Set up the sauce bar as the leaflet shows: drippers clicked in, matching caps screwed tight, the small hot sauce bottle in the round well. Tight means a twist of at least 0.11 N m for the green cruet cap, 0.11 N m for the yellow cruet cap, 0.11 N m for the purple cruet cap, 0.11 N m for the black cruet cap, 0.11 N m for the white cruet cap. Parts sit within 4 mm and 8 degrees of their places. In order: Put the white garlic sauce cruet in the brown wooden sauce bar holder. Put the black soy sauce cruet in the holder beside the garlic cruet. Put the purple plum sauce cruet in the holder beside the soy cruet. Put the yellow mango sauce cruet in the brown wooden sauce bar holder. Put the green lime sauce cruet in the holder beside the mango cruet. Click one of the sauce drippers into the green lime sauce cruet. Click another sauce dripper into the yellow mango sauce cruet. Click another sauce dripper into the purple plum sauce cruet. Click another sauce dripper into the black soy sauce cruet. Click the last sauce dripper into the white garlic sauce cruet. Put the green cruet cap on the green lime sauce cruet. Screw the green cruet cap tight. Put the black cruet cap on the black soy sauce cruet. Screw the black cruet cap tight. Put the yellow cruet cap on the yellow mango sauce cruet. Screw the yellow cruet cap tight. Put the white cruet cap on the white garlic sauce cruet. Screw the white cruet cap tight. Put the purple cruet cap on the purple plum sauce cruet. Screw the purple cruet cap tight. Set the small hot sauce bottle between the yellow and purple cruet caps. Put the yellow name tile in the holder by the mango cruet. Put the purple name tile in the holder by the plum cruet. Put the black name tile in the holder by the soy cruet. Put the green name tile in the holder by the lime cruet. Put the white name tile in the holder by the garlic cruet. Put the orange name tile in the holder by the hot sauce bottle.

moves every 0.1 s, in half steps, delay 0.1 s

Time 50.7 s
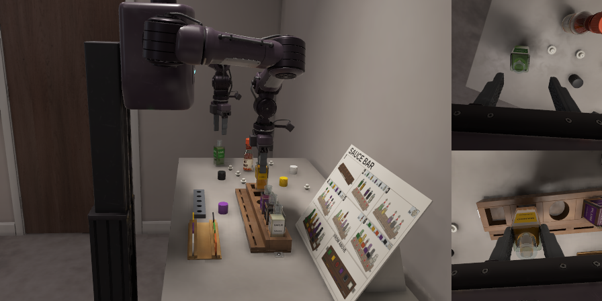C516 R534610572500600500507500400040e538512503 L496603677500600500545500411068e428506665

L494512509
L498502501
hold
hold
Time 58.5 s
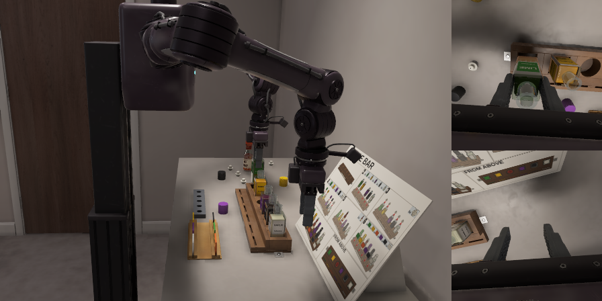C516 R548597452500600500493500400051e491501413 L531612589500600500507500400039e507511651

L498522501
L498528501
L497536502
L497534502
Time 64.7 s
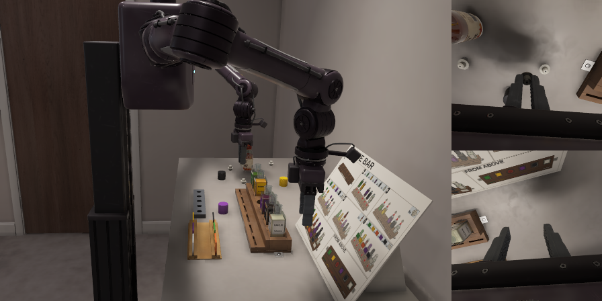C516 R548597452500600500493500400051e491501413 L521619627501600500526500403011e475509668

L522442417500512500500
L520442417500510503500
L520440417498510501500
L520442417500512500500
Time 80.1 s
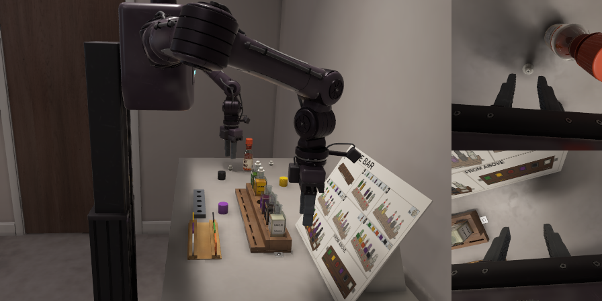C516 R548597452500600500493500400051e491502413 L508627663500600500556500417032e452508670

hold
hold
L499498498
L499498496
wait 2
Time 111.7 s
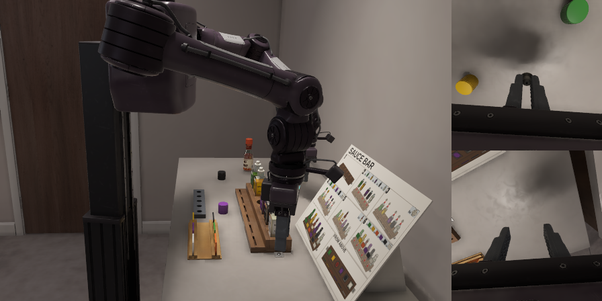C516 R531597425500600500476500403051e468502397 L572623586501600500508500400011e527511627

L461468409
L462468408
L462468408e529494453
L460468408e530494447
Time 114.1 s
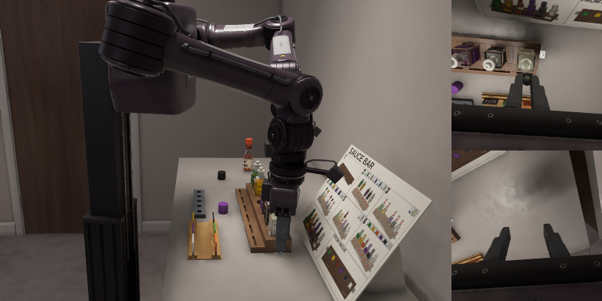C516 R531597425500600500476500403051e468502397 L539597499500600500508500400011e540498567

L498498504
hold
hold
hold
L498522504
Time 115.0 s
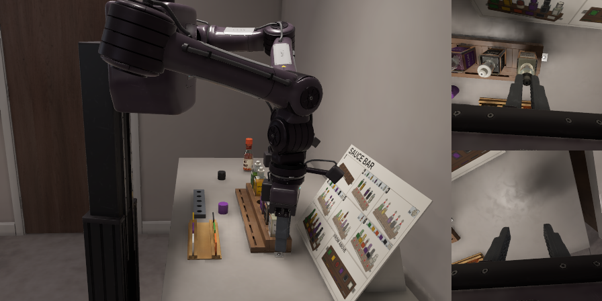C516 R531597425500600500476500403051e468502397 L539605500500600500508500400011e540502566

L497524502
L497524502
L498522504
L498522504
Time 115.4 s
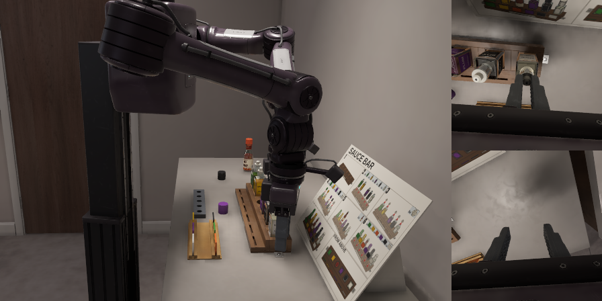C516 R531597425500600500476500403051e468502397 L539609500501600500508500400011e540505565

hold
hold
hold
L498504504
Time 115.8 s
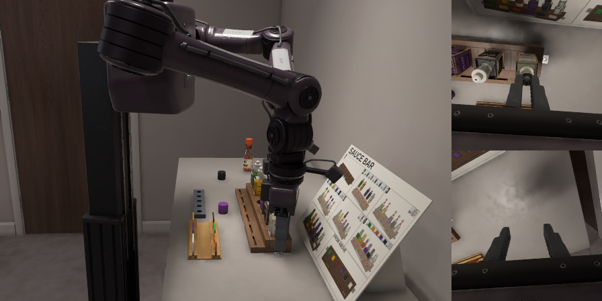C516 R531597425500600500476500403051e469502397 L539609500500600500508500400011e540505565

L498490504500498500500
L498488504
L497488502
hold
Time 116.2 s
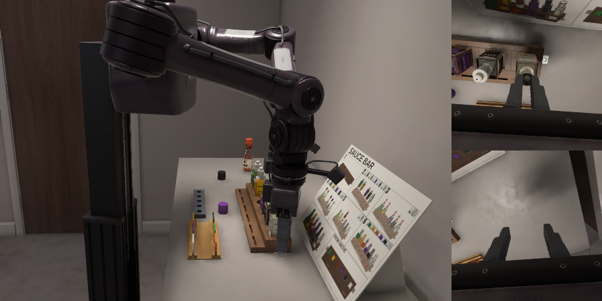C516 R531598425500600500476500403051e469502397 L539608500500600500508500400011e540505566

hold
hold
L498504501
L498508501
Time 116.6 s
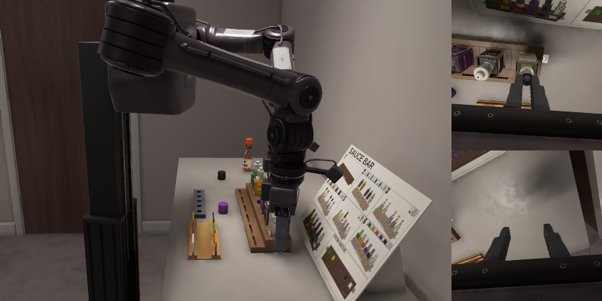C516 R531597425500600500476500403051e468502397 L539608500500600500508500400011e540504566

L498506504
L498504504500500500517
hold
hold
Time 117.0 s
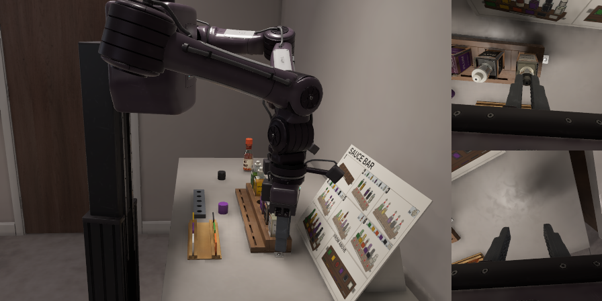C516 R531597425500600500476500403051e468502397 L539609500500600500508500400011e540505566

hold
hold
hold
hold
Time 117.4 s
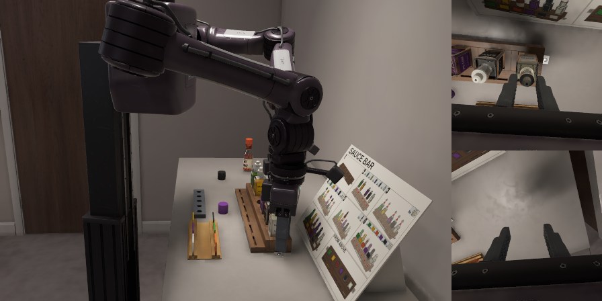C516 R531598425500600500476500403051e468502397 L539610500500600500508500400028e540506565

hold
L499468508500496500500
L501442522500486500524
L509444551498460501500
L518462579498434504500e509488584
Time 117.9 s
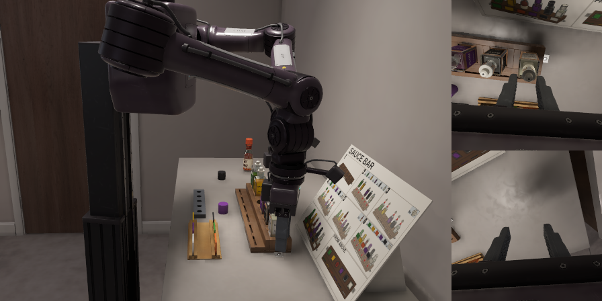C516 R531597425500600500476500403051e468502397 L539603502500600500513500401028e541502569

L526486596498420504500e505502599
L531506600498414504500e497518598
L536520596498412504500e492524594
L542524591498410501500e484528588
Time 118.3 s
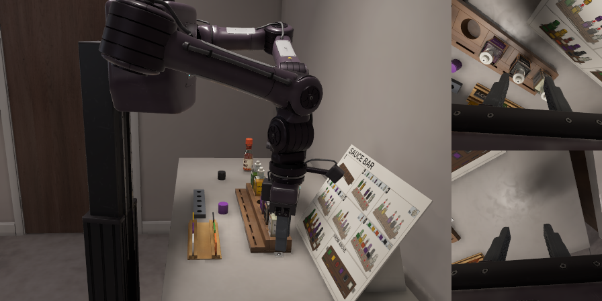C516 R531597425500600500476500403051e468502397 L546600524498600497571500430052e541504596

L546526586498410501500e480528579
L550528585497412502500e476522574
L556528583496412501500
L559528581497410500500
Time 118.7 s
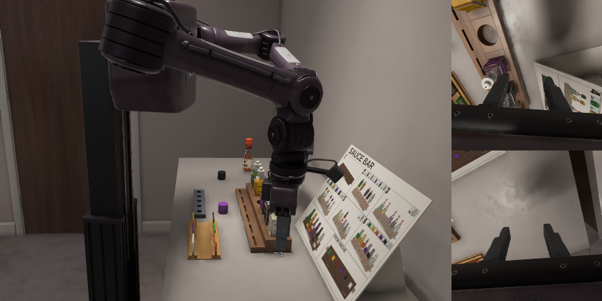C516 R531598425500600500476500403051e468503397 L557607542499600494600500492052e535509613

L567526577496410498500
L569530573496410498500
L574528567498412497500e490518513
L577528564498414497500e497518500
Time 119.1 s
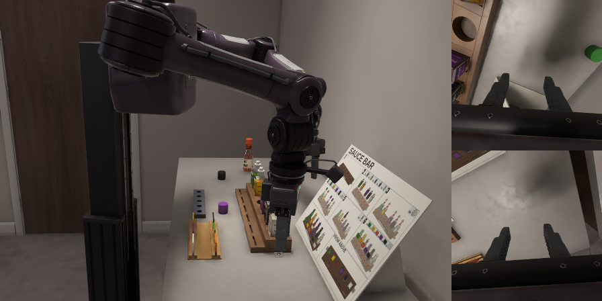C516 R531597425500600500476500403051e468502397 L572613559505600493582500558052e531514620

L582526561498414497500e501524489
L582528558498414497500e507528477
L582526551499420496500e513524465
L574526544499430496500
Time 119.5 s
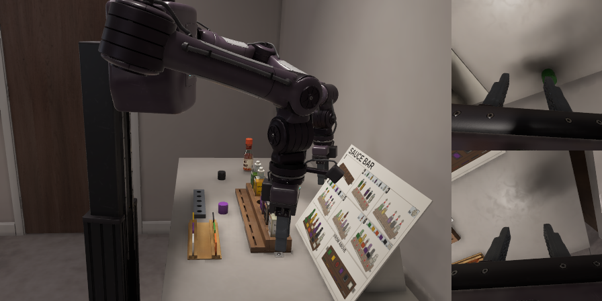C516 R531597425500600500476500403051e468502397 L589618570509599496536500593052e531518619

L549526528500452497500
L524524515500476497500
L506514505500492497500
hold
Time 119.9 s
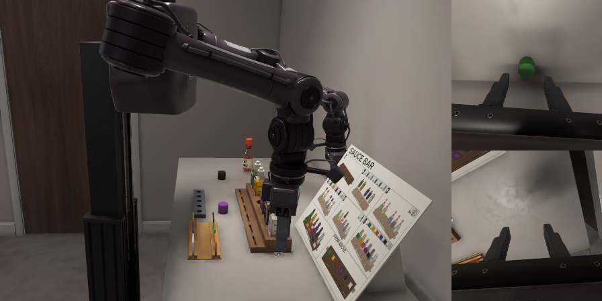C516 R531597425500600500476500403051e468502396 L601625577512599500498500600052e534523611

L497498500500500500500
hold
hold
L498500501
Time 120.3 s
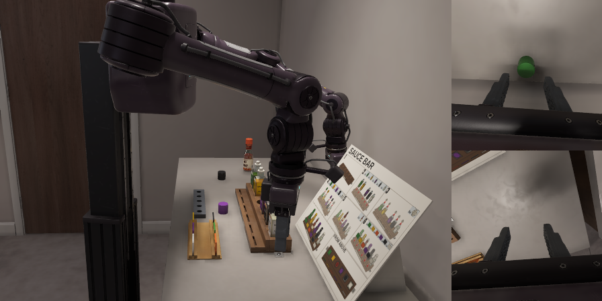C516 R531597425500600500476500403051e468502396 L601625577512599500497500600052e534524611

hold
L498510501
L500528500
L500540500
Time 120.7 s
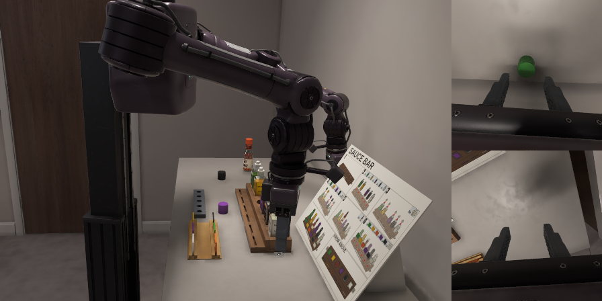C516 R531597425500600500476500403051e468502396 L601627577512599500497500600052e534526609

L500544503
L498540501
L497530502
L497518502
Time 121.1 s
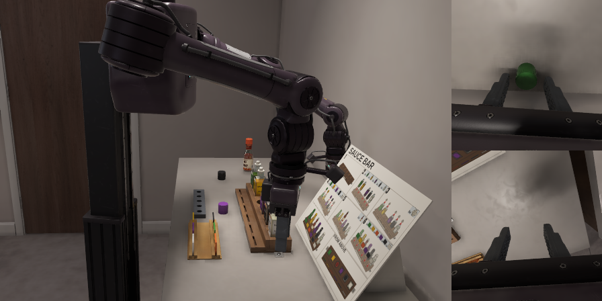C516 R531597425500600500476500403051e468502396 L602636577512599500498500600052e534530605

hold
L496500501
L496498501499500498460
L497498502500500500460
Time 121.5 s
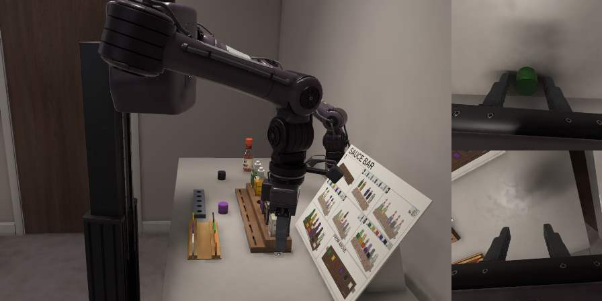C516 R531597425500600500476500403051e468502396 L602638577512599500498500600052e534531603

L497498502500500500460
hold
L497498502500500500460
hold
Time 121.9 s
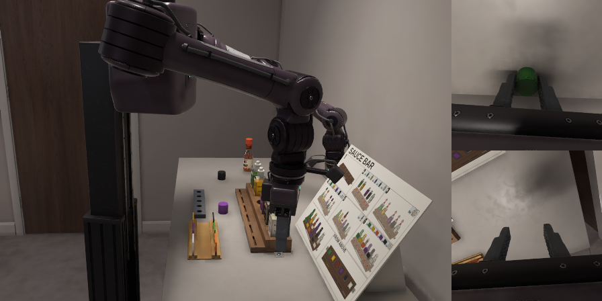C516 R531597425500600500476500403051e468502396 L602638577512599500498500600031e534531604

hold
hold
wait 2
L487470503500506500500
L471442505500516500500
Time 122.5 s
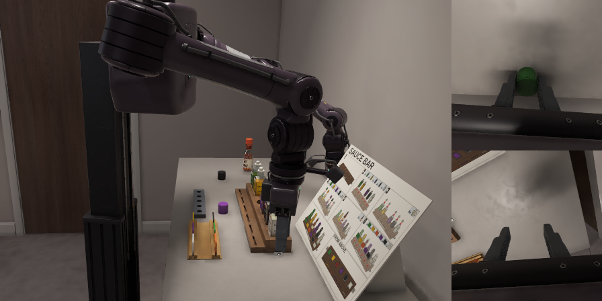C516 R531597425500600500476500403051e468502396 L601638577512599500498500600030e534531604

L445434514500530500500e481452577
L418438518500544500500e468448590
L406442519498552501500
L405444517498554501500
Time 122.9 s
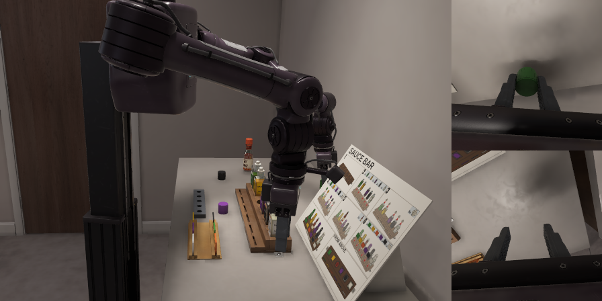C516 R531597425500600500476500403051e468502396 L588624579513599497525500597030e529521621

L407444516501554502500
L407444516501554502500
L406444519500554503500
L406444519498554501500e440468551
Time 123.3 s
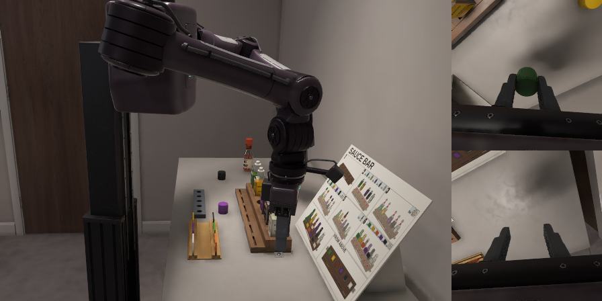C516 R531597425500600500476500403051e468502397 L568611583510599492561500579030e517513638

L405444517500554500500
L405444517501554502500
L408446518501552502500
L412450517501550502500
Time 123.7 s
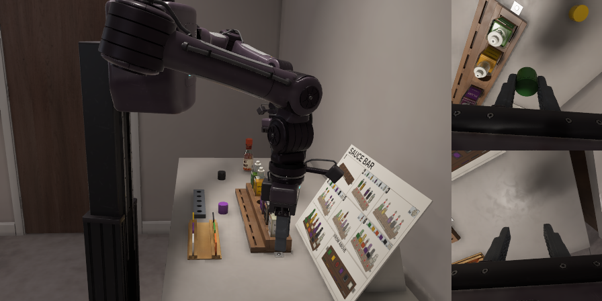C516 R531597425500600500476500403051e468502397 L547599586507599489588499548030e502507649

L425460514500544500500
L443472511498534501500
L466492508500520503500
L484510505501510502500
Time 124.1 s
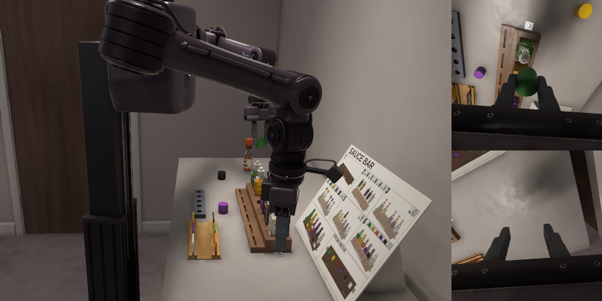C516 R531597425500600500476500403051e469502397 L532591589503599487598499520030e488506655

L494512502
hold
hold
L496498501
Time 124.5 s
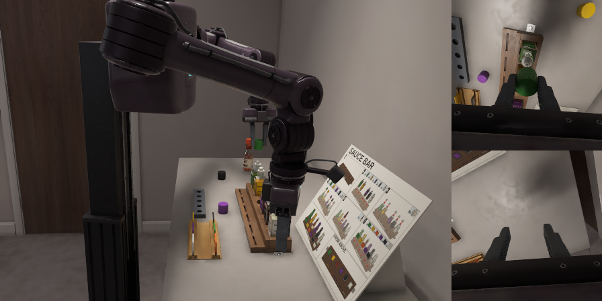C516 R531597425500600500476500403051e469502397 L532593589502599488599500517030e487506655

hold
hold
L500500500
hold
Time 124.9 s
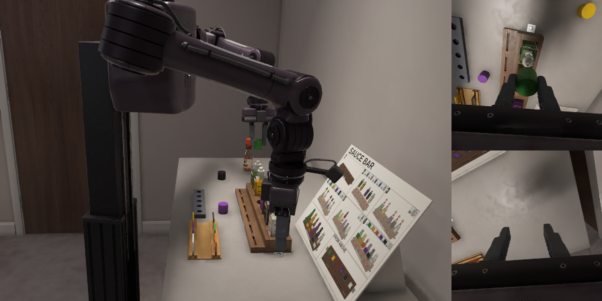C516 R531597425500600500476500403051e469502397 L531593589502599488598500517030e487506655

hold
L497500500
hold
hold
L497516500
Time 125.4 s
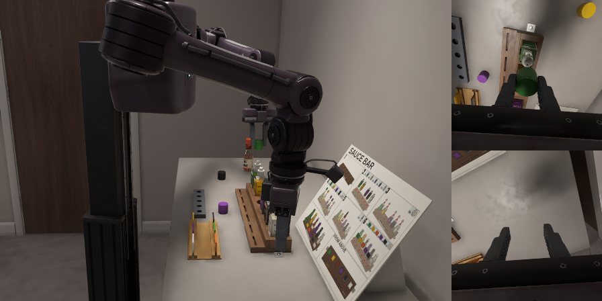C516 R531597425500600500476500403051e469502397 L531593589502599488598500517030e487506655

L499534498
L499542498
L499542498
L500538500
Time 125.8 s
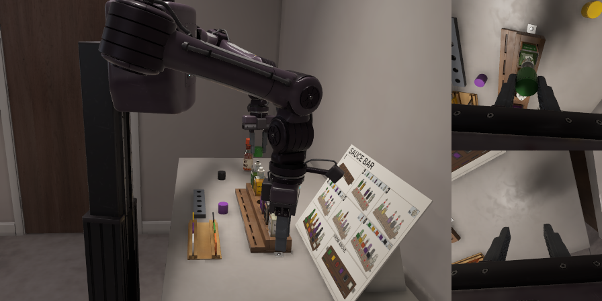C516 R531597425500600500476500403051e469502397 L532601589502599488598500517030e490507654

L498530501500494500500
L496520501500464500500
L497510500499430498500
L498506501499416498500
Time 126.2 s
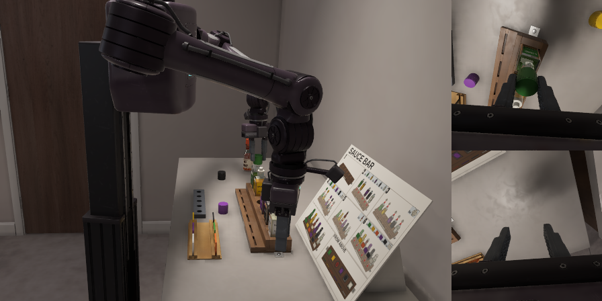C516 R531597425500600500476500403051e469502397 L532607589505599489590500544030e490509654

L498504501500414500500e510498497
L498504501500414500500
L498506501500414500500
L497508502498414501500
